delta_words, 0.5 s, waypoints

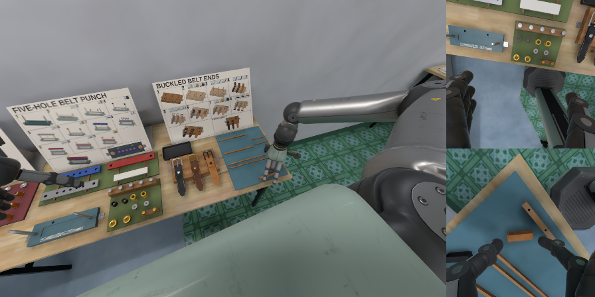R 242 654 375, 0 100 -4, -30 -4 -95, 50, tips 0 -34 145, 23 103 129, 0 33 147, -23 103 129. L -443 357 121, 0 100 0, 93 0 37, 126, tips 0 76 145, 23 -74 147, 0 -74 147, -23 -74 147. Base. Head -22 54. Camera 704, 0 81 59, 100 0 0

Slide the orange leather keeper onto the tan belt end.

R down 12 open 1t500499500i500500500m500500500r500500500 L right 0 B500500500 E501500
